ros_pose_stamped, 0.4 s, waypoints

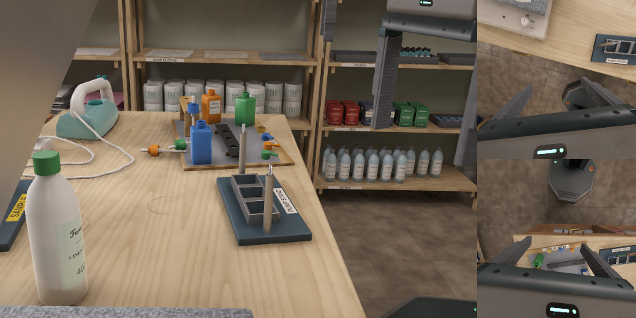R 512 -100 1154, 0 0 -100, 0 100 0, 128. L 443 599 1110, 0 0 -100, 50 -86 0, 128. Base. Camera 606 1149 1278, 9 -93 -36, -99 -11 3
right_pose: {position: {x: 0.5123, y: -0.1002, z: 1.1543}, orientation: {x: 0.000, y: -1.000, z: 0.001, w: 0.001}}
right_gripper: {position: 0.1280}
left_pose: {position: {x: 0.4429, y: 0.5986, z: 1.1098}, orientation: {x: 0.965, y: 0.261, z: -0.002, w: 0.002}}
left_gripper: {position: 0.1280}
base: {forward: 0.0000, left: 0.0000, turn_left: 0.000}

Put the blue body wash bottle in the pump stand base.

right_pose: {position: {x: 0.5118, y: -0.1026, z: 1.1543}, orientation: {x: 0.000, y: -1.000, z: 0.001, w: 0.001}}
left_pose: {position: {x: 0.4427, y: 0.5961, z: 1.1109}, orientation: {x: 0.965, y: 0.261, z: -0.001, w: 0.001}}
base: {forward: 0.0287, left: 0.0311, turn_left: 0.019}
